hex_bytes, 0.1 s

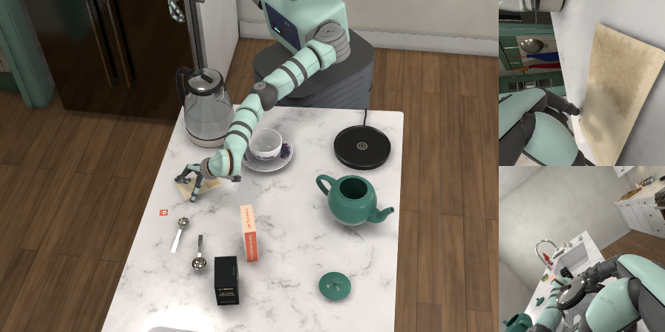R -244 1222 1728, 79 17 -59, -61 4 -79, 81, tips 13 -10 103, 18 89 104, 3 90 105. L -274 1530 1244, -56 74 -37, 54 -1 -84, 61, tips 13 11 103, 13 -89 104, 5 -37 63. Camera 1540, -4 75 65, 100 5 0

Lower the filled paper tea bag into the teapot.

8008008008008008000008008008008008008008008008007FF7FF8098008008003E8800800800800800800800800800
